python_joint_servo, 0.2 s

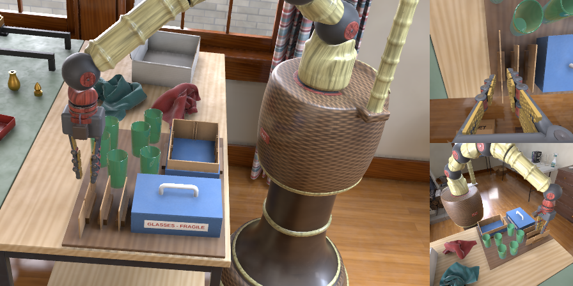R joints -12 53 14 56 0 57 -57, 788 169 900, -1 0 -100, -94 35 1, 24. Torso joints 259. Camera 928 1211 1729, -34 -75 -57, -93 35 11
arm.servo_j([-0.217, 0.926, 0.246, 0.973, 0.006, 0.996, -0.998])
arm.gripper.move(0.024)
torso.move(0.259)

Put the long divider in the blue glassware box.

arm.servo_j([-0.216, 0.936, 0.256, 0.974, 0.005, 0.970, -0.998])
